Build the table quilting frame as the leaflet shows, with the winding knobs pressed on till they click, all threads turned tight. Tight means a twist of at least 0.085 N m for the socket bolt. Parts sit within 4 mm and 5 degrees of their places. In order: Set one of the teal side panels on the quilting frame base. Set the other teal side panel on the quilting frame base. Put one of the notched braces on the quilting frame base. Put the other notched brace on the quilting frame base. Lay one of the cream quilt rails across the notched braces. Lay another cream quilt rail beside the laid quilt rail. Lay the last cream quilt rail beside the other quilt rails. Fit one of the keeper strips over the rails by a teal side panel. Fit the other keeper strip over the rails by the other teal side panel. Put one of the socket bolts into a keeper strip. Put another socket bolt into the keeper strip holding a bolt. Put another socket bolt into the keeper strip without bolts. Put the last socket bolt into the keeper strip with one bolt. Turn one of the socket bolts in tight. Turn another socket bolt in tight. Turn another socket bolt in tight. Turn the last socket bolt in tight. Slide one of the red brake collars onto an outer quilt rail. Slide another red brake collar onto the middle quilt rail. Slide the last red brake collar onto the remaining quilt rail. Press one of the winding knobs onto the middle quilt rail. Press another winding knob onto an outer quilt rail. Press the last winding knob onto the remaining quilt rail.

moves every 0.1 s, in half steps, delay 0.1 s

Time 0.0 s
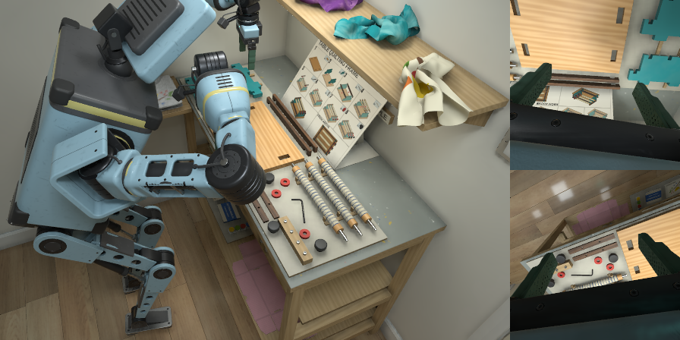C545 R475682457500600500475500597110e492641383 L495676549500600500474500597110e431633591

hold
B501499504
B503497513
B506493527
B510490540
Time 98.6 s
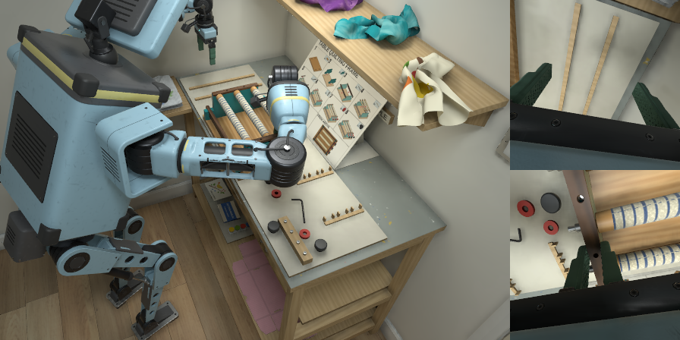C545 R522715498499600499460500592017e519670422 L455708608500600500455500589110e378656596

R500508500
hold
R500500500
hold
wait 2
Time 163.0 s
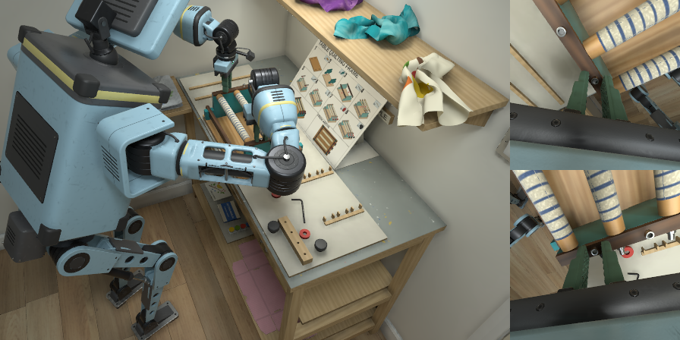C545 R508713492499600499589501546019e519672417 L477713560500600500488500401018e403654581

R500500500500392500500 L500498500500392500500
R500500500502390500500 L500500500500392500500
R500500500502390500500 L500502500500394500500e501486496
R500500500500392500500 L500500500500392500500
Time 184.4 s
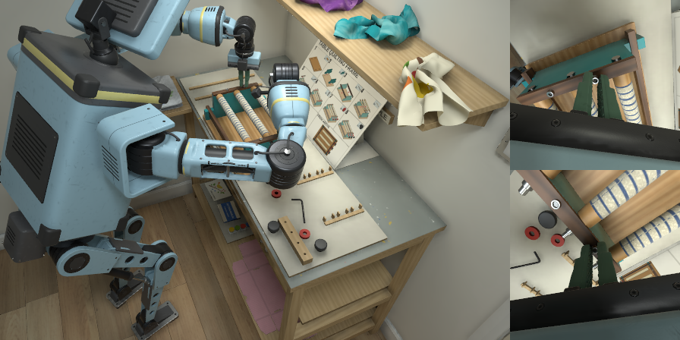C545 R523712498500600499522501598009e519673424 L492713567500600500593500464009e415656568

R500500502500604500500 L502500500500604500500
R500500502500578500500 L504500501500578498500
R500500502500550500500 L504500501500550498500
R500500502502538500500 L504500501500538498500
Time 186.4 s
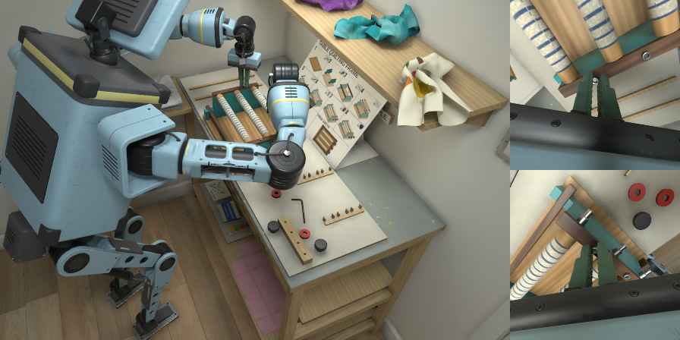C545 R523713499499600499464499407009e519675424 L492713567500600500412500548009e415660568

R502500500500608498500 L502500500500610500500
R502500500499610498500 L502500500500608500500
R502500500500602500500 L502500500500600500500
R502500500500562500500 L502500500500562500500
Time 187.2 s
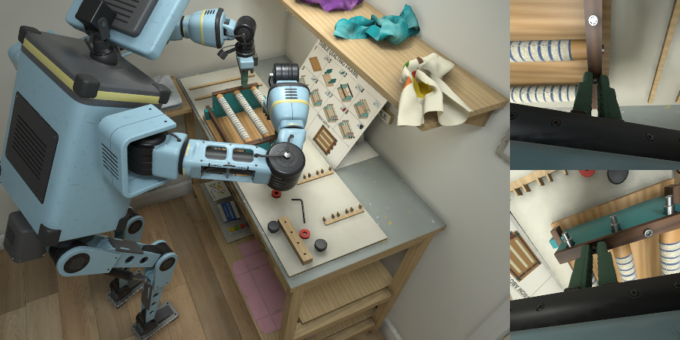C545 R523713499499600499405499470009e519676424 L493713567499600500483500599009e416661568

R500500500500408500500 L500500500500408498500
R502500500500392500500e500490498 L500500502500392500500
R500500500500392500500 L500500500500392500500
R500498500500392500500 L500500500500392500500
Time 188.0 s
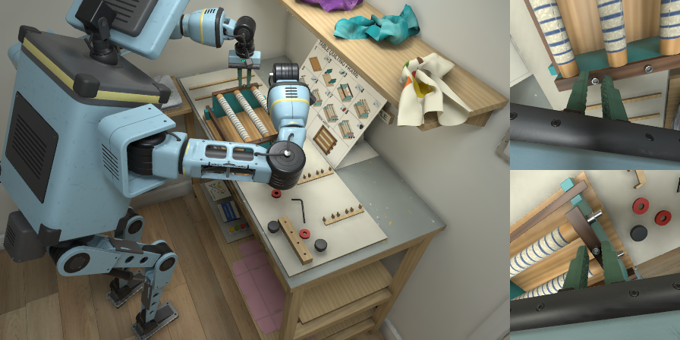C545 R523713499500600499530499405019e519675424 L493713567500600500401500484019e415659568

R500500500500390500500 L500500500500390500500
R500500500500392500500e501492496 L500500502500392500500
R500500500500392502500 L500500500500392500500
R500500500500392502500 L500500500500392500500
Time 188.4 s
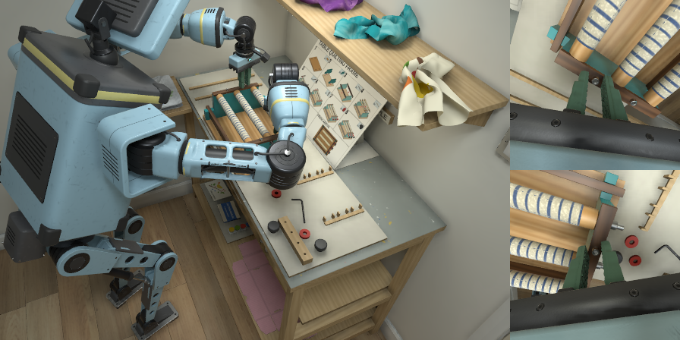C545 R523713499499600499590500457019e520674424 L493713567500600500445500416019e415659568

R500500500500392500500 L500500500500392500500e500488498
R500500500500392500500 L500500500500392500500
R500498500502390500500 L500498500500392498500
R500500500502392500500 L500500500500392500500
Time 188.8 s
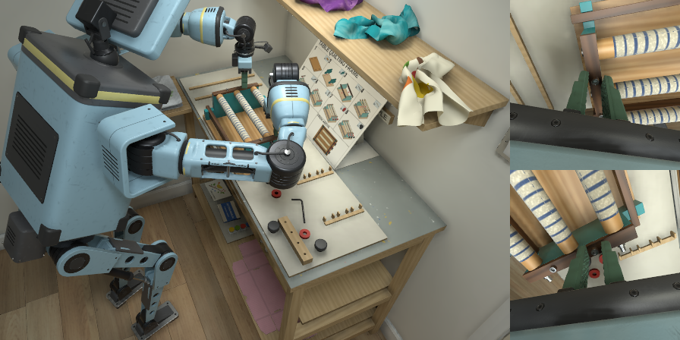C545 R523712499499600499593501537019e520674424 L493713567500600500524500403019e415657568

R500500500500392500500 L500500500500392500500
R500500500500392500500 L500500498500392500500
R500500500500392500500e500492498 L500500500500392500500
R500500500500392500500 L500500500500392500500
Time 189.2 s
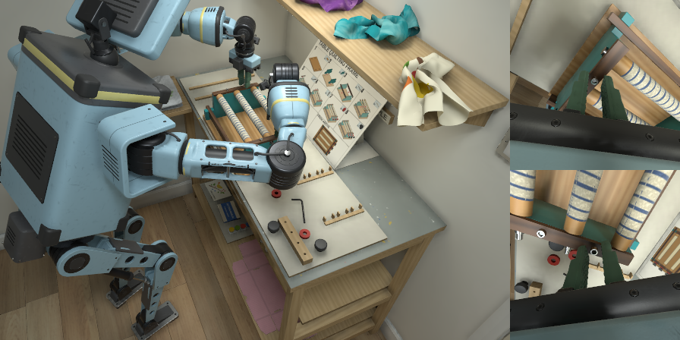C545 R523713499499600500536501593019e520673424 L493713567500600500587500452019e415656567

R500500500500392500500 L500500500500392500500
R500500500500392500500 L500500500498392500500
R500500500500392500500 L500500500500392500500
R500500500500390500500 L500500502500392500500
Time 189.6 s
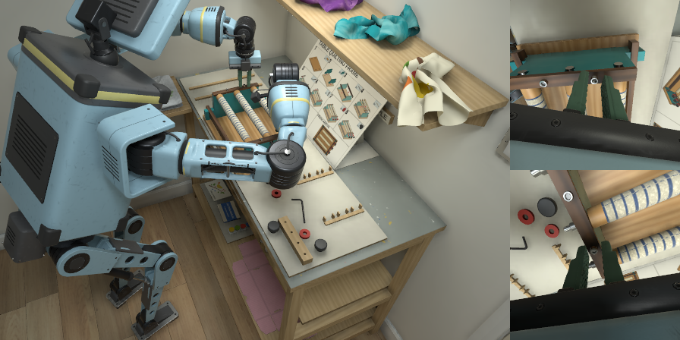C545 R523712499500600500456500590019e520673424 L493713567500600500595500531019e416655567

R500500500500390500500 L500500500500392500500
R500500500500392500500e500494500 L500500500500392500500
R500500500500400500500 L500500500500400500500
R500500500500438500500 L500500500500438500500
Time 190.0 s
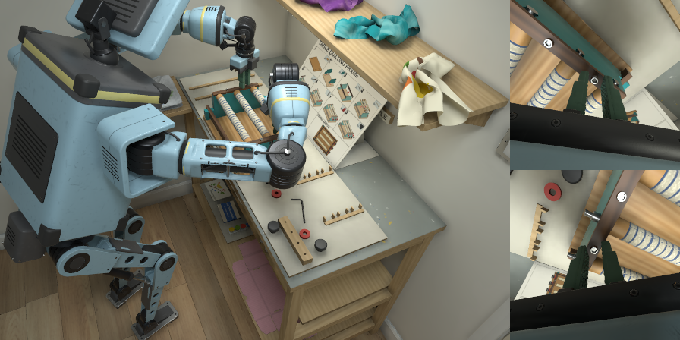C545 R523712499499600500405500531019e520673423 L493713567500600501545500590019e416654567

R500502500500478500500 L500500500500478500500
R500500500 L500500500
hold
R500500500500508500481 L500500500500508500481
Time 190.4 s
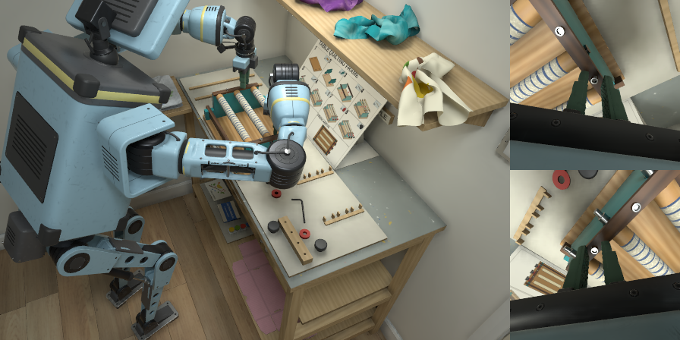C545 R523713499499600500402499521019e520673423 L493713567500600501535499593019e416654567

R500500500500546500500 L500500500500546500500
R500500500500586500500 L500500500500586500500
R500500500500604500500 L500500500500604500500
R500500500500608500500e501496504 L500500500500608500500
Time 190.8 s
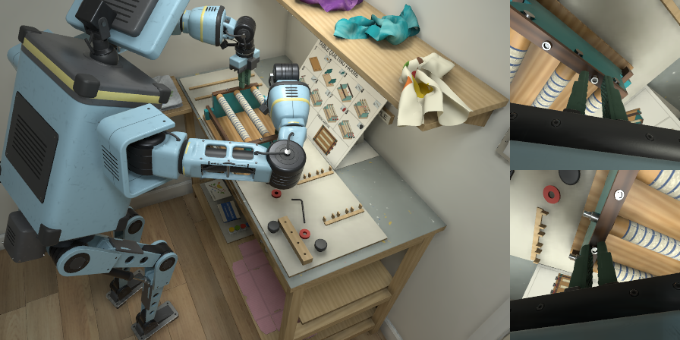C545 R523713499500600500427500569008e520673423 L493713567500600500579500562009e415655567

R500500500500608500500 L500500500500608500500
R498500501500608502500 L502500500500608500500
R498500501500608502500 L502500500500608500500
R498500501500608500500 L502500500500608500500
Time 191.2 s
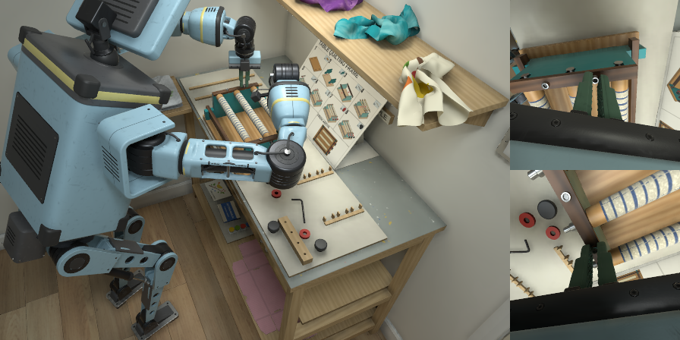C545 R523713499499600499501501600008e520673424 L492713567499600500599501484009e416657567

R500500502500608500500 L502500500500608498500e500498502
R500500502500608500500 L502500500500608498500
R500500502502610500500 L504500501500608500500
R500500502502610500500e500498498 L504500501500608500500
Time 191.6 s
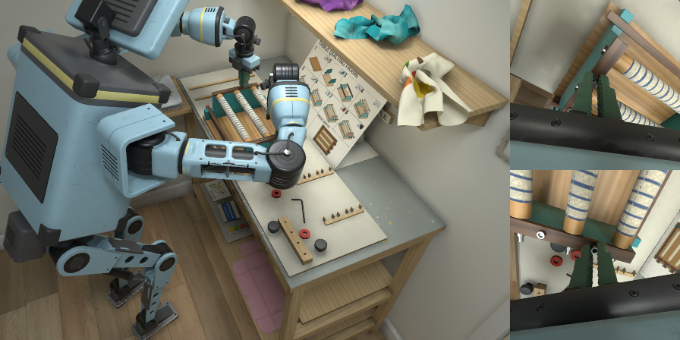C545 R523713498500600499574501567008e519674424 L492713567499600500556501417008e416657567

R500500502500608500500 L504500501500608498500
R499500504500608500500 L504500501500610498500
R501500504500608500500 L504500499500608500500
R501500502502608500500 L504500499500608500500
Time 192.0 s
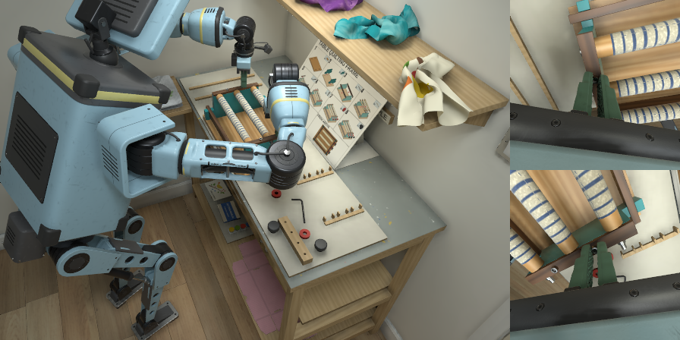C545 R523713498499600499600501491008e519674424 L492713567499600501478501402008e415658568

R501500502502608499500 L504500499498608500500
R501500502500608498500e500494498 L504500499498608500500
R501500502500610500500 L502500499500608500500
R501500502500608500500 L502500499500608500500
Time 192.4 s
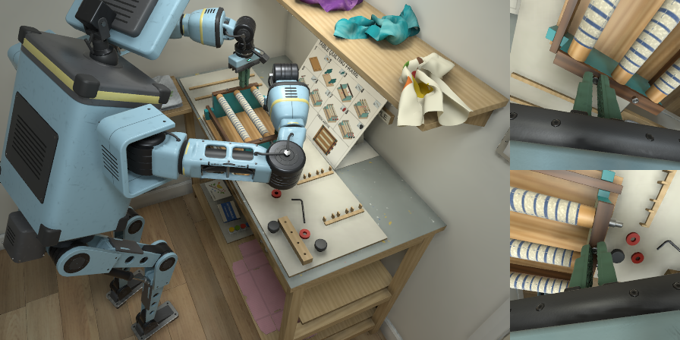C545 R523713498499600499561500421008e520674424 L492713567499600501414500450008e415659568

R503500503500608498500 L502500499498610500500
R503500503500608498500 L502500499498608500500
R503500503500608498500 L502500499500608500500
R504500501500610500500 L502500499500608500500
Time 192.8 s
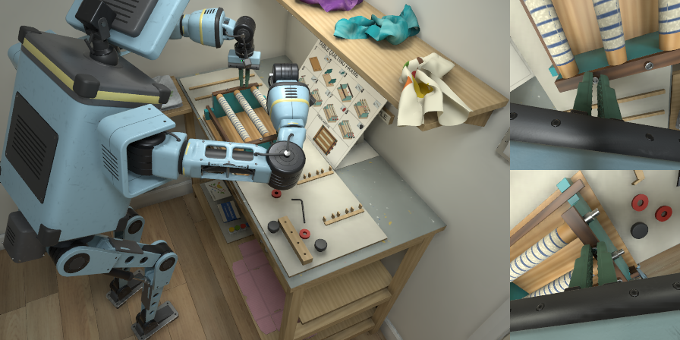C545 R523713499499600499485499401008e519675424 L492713567500600501404500529008e415660568

R502500500500610500500e500498498 L500500498500608500500
R502500500500608498500 L500500498500608500500
R502500500500608498500 L500500498500608500500
R502500500500602500500 L500500498500600500500
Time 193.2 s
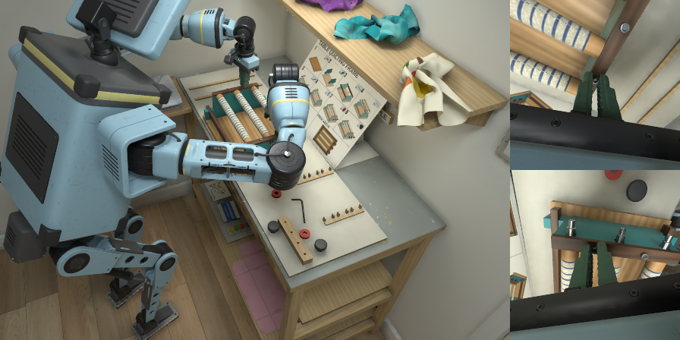C545 R523713499499600499417499444008e519675424 L493713567500600500456500590008e415661569

R502500500500564500500 L500500500500564500500
hold
hold
R502500500500500500500
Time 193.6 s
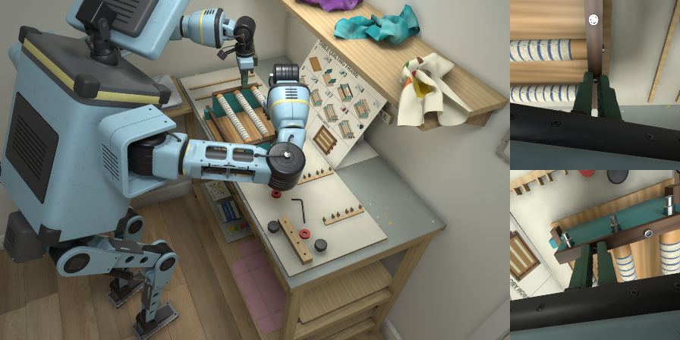C545 R523713499499600499405499470008e519676424 L493713567500600500483500599008e415661569

R502500500500492500510 L500500500500492500510
R500500500500454500500 L500500500500456502500e499492496
R500500500500414500500 L500500500500414502500
R500500500500396500500 L500500500500396500500
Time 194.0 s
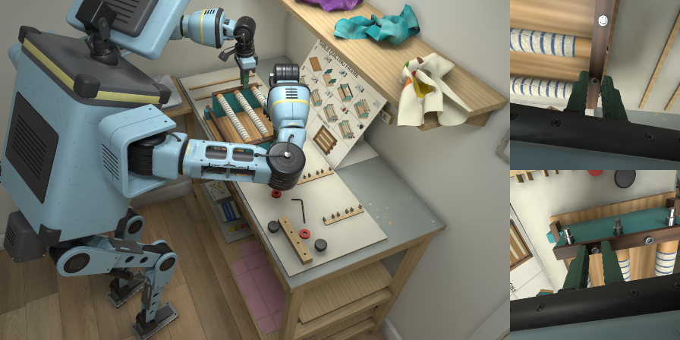C545 R523713499499600499420499440018e519675424 L493713567500600500451500587018e416660568

R500500500500392500500 L500500500500392498500
R500500500500390500500 L500498502500392498500
R500500500500392500500e500492498 L500500500498392500500
R500500500500392500500 L500500500498392500500
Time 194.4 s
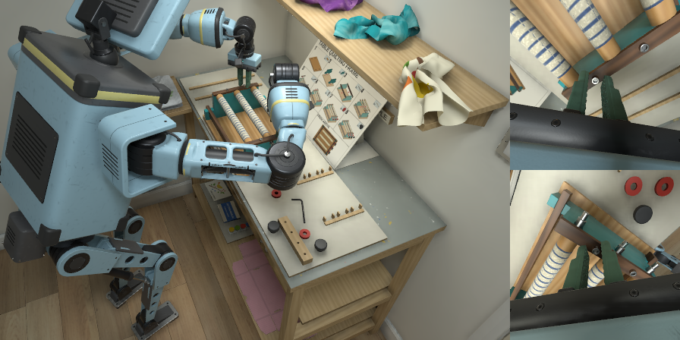C545 R523713499499600499489499401018e519675424 L493713567500600500403500524018e415659568

R500498500502392500500 L500500498500392500500
R500500500502392500500 L500500500500392500500
R500500500500390500500 L500500500498392500500
R500502500500392500500 L500500500498392500500
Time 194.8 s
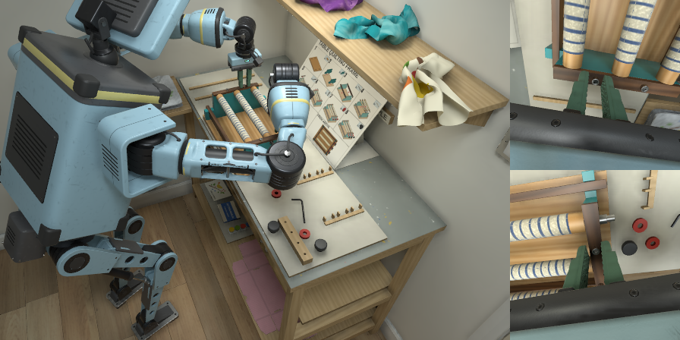C545 R523713499499600499566500425018e519675424 L493713567500600500416500446018e415659568

R500500500500392500500 L500500500500392500500
R500500500500392500500e501492496 L500500500500392500500
R500500500500392500500 L500500500500392500500
R500500500500392500500 L500500500500392500500e500492498
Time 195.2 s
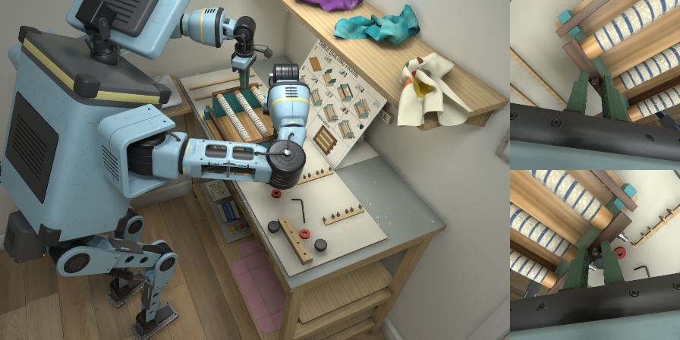C545 R523713499500600499600500496018e520674424 L493713567500600500482500402018e415659568

R500500500500390500500 L500500500500392500500
R500500500500392500500 L500500500500392500500
R500500500500392502500 L500500500500392500500
R500500500500392502500 L500500500500392500500
